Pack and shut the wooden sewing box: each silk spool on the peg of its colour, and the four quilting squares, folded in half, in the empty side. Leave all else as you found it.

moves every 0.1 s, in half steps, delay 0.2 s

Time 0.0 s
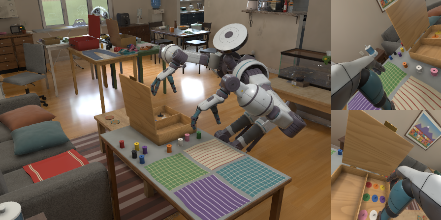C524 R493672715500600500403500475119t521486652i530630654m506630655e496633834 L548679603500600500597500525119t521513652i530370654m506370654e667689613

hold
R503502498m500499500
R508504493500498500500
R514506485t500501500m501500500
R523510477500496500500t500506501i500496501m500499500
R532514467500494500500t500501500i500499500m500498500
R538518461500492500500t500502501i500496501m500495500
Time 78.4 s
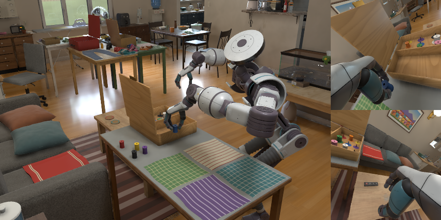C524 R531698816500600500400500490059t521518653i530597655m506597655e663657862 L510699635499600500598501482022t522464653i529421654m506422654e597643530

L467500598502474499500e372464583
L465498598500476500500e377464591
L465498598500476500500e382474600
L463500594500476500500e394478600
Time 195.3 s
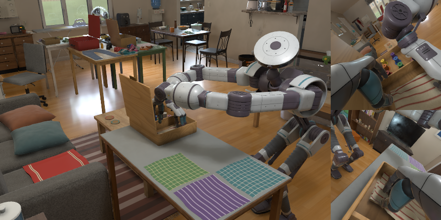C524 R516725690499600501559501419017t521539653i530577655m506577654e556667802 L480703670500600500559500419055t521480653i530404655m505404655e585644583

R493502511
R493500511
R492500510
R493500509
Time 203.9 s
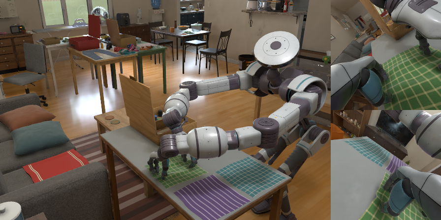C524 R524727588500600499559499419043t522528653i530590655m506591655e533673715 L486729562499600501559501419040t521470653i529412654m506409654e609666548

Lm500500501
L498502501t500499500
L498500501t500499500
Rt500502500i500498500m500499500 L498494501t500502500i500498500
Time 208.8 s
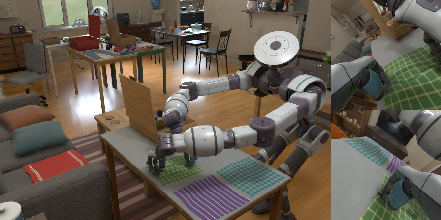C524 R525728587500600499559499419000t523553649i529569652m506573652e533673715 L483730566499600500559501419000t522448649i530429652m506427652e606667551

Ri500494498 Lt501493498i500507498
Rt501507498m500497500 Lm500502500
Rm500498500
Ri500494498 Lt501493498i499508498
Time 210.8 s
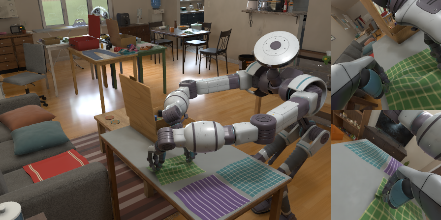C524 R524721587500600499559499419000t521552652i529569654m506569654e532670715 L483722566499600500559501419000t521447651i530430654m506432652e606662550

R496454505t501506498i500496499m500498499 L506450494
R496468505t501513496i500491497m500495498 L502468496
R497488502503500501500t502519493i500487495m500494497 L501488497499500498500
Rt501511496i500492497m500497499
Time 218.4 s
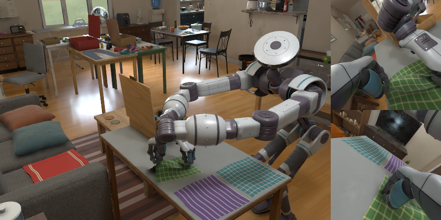C524 R522727585500600500559500419000t523553650i530571653m506571652e533673711 L485712564500600500559500419000t521447651i530430654m506432652e607657549

R500482500
R501482502t501509497
R499480503
R499476503e497480502 L502500499
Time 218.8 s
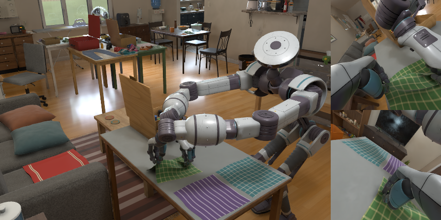C524 R521724585500600500559500419000t523553650i530571653m506570653e533672711 L485712564500600500559500419000t521447651i530430654m506432652e607657549

R499472503i499490497 L503498498
R500466504m500498499 L504498495
R500466507 L502496496
R498466508t501510497 L502498496
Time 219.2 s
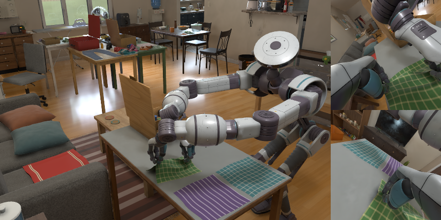C524 R521719586500600500559500419000t522553650i530571654m506570653e532669712 L485711564500600500559500419000t521447651i530430654m506432652e608657549

R497468506 L503496498
R499466505 L503494498
R500462504t501510496i500489496m500497499e498476504 L502486496
R500458504 L501472497
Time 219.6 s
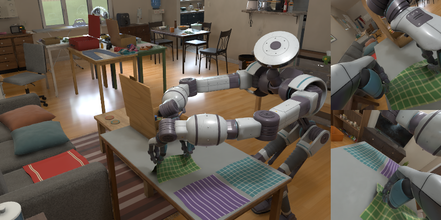C524 R521712587500600500559500419000t522553651i529571654m506570653e532666713 L486711563500600500559500419000t521447651i530430654m506432652e608657548

R499460503 L500464500
R499464503 L501464502
R499472503t501511496 L500474500
R501482502 L500482500
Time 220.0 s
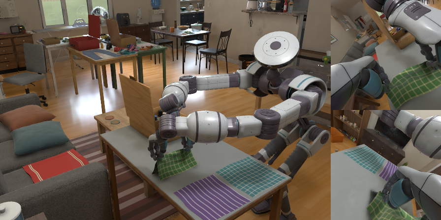C524 R521704588500600500559500419000t522553651i529571654m506569653e532662714 L486705563500600500559500419000t521447651i530430654m506432652e608655548

R500490500 L500490500
R500496500 L500496500
hold
hold
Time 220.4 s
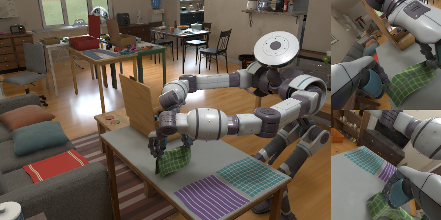C524 R521701589500600500559500419000t522553651i529571654m506569653e532660714 L486702563500600500559500419000t521447651i530430654m506432652e608653548

hold
hold
hold
hold
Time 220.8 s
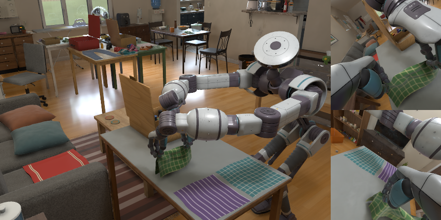C524 R521701589500600500559500419000t522553651i529571654m506569653e532660714 L486702563500600500559500419000t521447651i530430654m506432652e608653548

hold
hold
hold
hold
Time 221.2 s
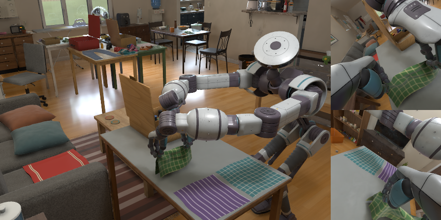C524 R521701589500600500559500419000t522553651i529571654m506569653e532660714 L486702563500600500559500419000t521447651i530430654m506432652e608653548

R504500507 L504500507
R509500515 L511500514
R519498528e497494534 L519498528e522492478
R527496542e497494550 L528496539e531490470
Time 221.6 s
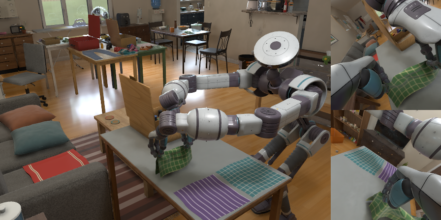C524 R522701590500600500559500419000t522553651i529571654m506569653e531660716 L487702564500600500559500419000t521447651i530430654m506432652e609653547

R537494555e497496562 L534496554e535490468
R541496562e498500571 L540498560e537494469
R544498562 L542498563e534494471
R542498563 L543498561e533494473
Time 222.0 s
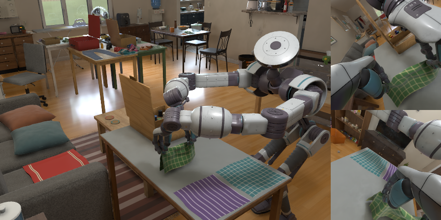C524 R528700598500600500559500419000t522553651i529571654m506569653e531659724 L492701572500600500559500419000t521447651i530430654m506432652e614651543

R543496565 L543498561e532492476
R543496565 L542496563
R545496564 L542496563
R544496562 L540498564
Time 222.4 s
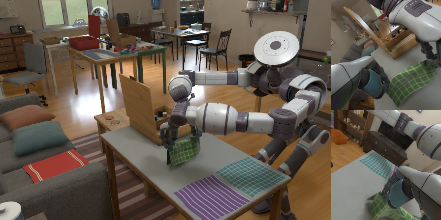C524 R538700613499600500559500419000t522553651i529571654m506569653e532659742 L502701587500600500559500419000t521447651i530430654m506432652e622649536

R542498563e513498565 L542498563e518488487
R542498563e514494566 L542498563e515484491
R540498567 L539496565e510488494
R535498570 L532498567e502492499
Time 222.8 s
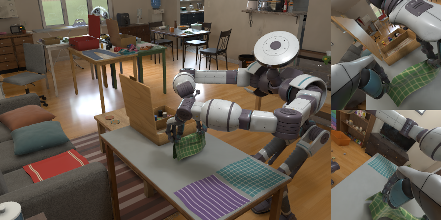C524 R545699624499600499559500419000t522553651i529571654m506569653e533660753 L509700598500600500559500419000t521447651i530430654m506432652e625648534

R522500573 L520500569e491488508
R509502574 L507504575e480488517
R491504575 L491504575e467488527
R478506573 L478508573
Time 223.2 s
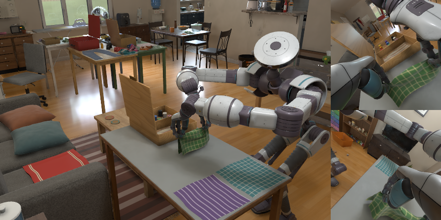C524 R551699641499600499559500419000t522553651i529571654m506569653e538659771 L515700614500600500559500419000t521447651i530430654m506432652e625644535

R466508569 L466508569
R459508564 L458508567501500502500
R453510562e525502546 L456508563e449498547
R453510562e524498544 L456510563e449496551
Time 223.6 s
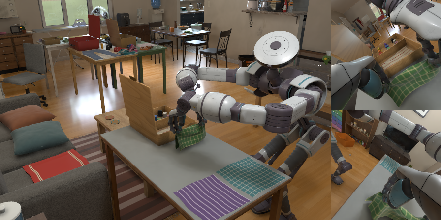C524 R547700653500600499559499419000t522553651i529571654m506569653e543660781 L510702627501600500559500419000t521447651i530430654m506432652e618644540

R456508559 L457508560
R459510557 L459510557
R463508552 L462508550
R464506549 L466508548e462498546
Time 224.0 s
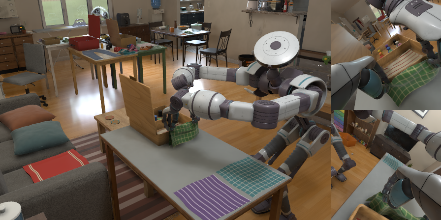C524 R538702666500600499559499419000t522553651i529571654m506569653e548661790 L501703639500600500559500419000t521447651i530430654m506432652e607644550

R465506546 L467506547
R466508545 L467506547
R470514543 L468514544
R472518540e514498520 L471518541
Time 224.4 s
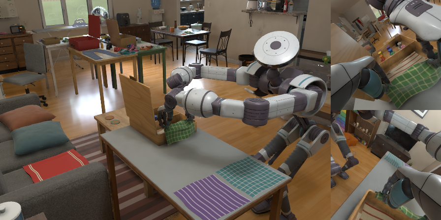C524 R529704677500600499559499419000t522553651i529571654m506569653e553662797 L493705650500600500559500419000t521447651i530430654m506432652e597645562

R475522533 L474522531
R480524526 L482524525
R486528520 L486528520e484508524
R486530520 L487532517
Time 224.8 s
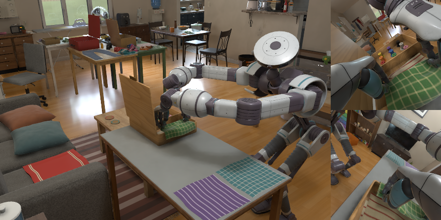C524 R525707683500600499559499419000t522553651i529570654m506569653e555662800 L488709656500600500559500419000t521447651i530430654m506432652e593648568

R486532520 L488532519
R486532520 L486532520
R487528517 L485526518
R488522519 L486522520
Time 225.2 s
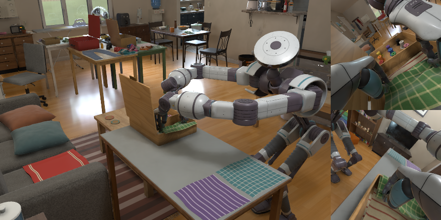C524 R521714688500600500559500419000t522553651i529570654m506569653e557665803 L485716661500600500559500419000t521447651i530430654m506432652e590651573

R486516520 L488516519
R486512520 L489512516
R487508517 L490508515
R487508517 L489508513
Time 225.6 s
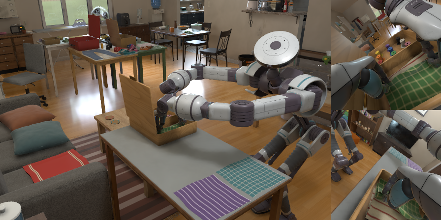C524 R519718691500600500559500419000t522553651i529570654m506569653e558666804 L483719664500600500559500419000t521447651i530430654m506432652e588654576

R487506517 L489506513
R490506515 L491506512
R493504511 L494504510
L497504506
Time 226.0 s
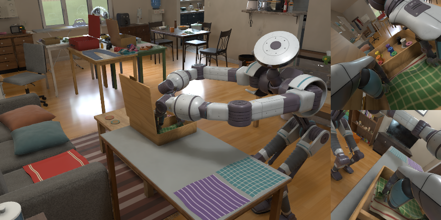C524 R516719695500600500559500419000t522553651i529570654m506569653e559666805 L480721667500600500559500419000t521447651i530430654m506432652e586655581

R498500501
R500500500
hold
hold
hold
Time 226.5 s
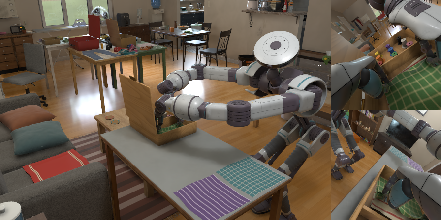C524 R516720696500600500559500419000t522553651i529570654m506569653e559666805 L480721668500600500559500419000t521447651i530430654m506432652e585656582

hold
R500498500t501507498i500492498m500499500 L500498500t502493497i500509497m500501500
Rt501505499i500493498 Lt501495499i500507498m500500501
R500498500t501503499i500494498m501500500 L500496500t501496499i500506498m500499501
R500498500t500498500i500498499m500501500 Lt501501500i499502499m500497501e500490500
R500496500t500492501i500503500m500504501e501494502 L500498500t500509501i499497500m499494501
R500496500t500488502i500506501m500506501e501494502 L500498500t500512502i500494500m499493501
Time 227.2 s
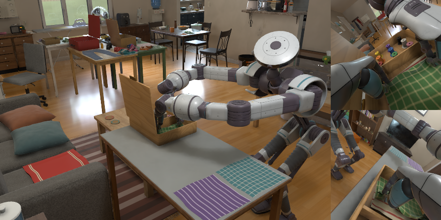C524 R516720696500600500559500419000t522553651i530570654m506569653e559666805 L480721668500600500559500419000t521448651i530430654m506432653e585656582

R500496500t500491502i500505501m500504501e500496500 L500496500i500495501m500496501
R500500500t500492501i500506501m500505501e500500500 L500496500t500508502i500494501m500495501
R500498500t500497500i500503500m500502500e500498500 Lt500504500m500497500
R500496500t500495500i500505500m500505500 L500496500t500505500i500494500m500494500
